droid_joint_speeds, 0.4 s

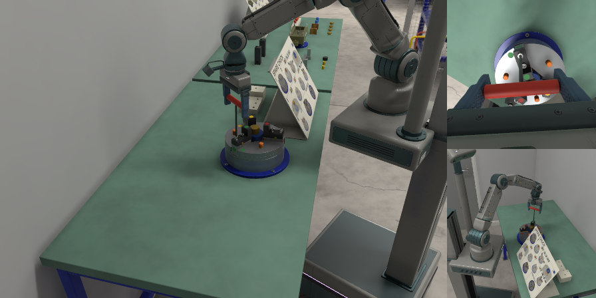R joints -73 37 -25 84 16 64 -25, 375 475 1079, 0 -2 -100, 94 -34 1, 95. Torso joints 596. Base. Camera -357 1366 1679, 56 -62 -55, -76 -65 -4

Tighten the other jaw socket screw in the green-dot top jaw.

[-0.28, 0.09, -0.45, 0.01, 0.33, 0.07, 1.84, 0.23, -0.003, 0.000, 0.000, 0.000]
